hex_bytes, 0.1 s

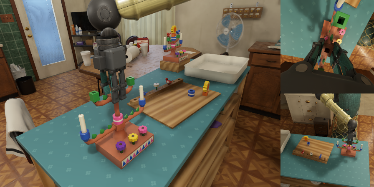R -92 237 491, 0 100 0, 74 0 -67, 28. Camera 436, -2 44 90, 100 5 0

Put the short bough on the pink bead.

8027FD83F800800800CDF
